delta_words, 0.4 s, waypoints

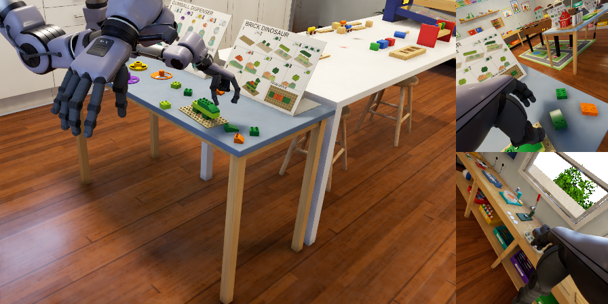R -195 331 684, -9 99 -11, -34 -14 -93, 96, tips 15 -12 123, 26 105 124, 5 106 125, -16 106 122, -40 102 103. L 28 584 1408, 13 96 -23, -90 2 -43, 51, tips 15 -13 124, 23 -79 125, 5 -79 125, -11 -40 63, -27 -37 57. Base. Camera 677, 3 49 87, 100 -6 0

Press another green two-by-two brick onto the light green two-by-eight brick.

R down 1 away 1t500500500 L right 70 down 20 near 40 tipnear 4 cw 16 open 1t500500500i500499500m500499500r500500502l500500502 B500500500
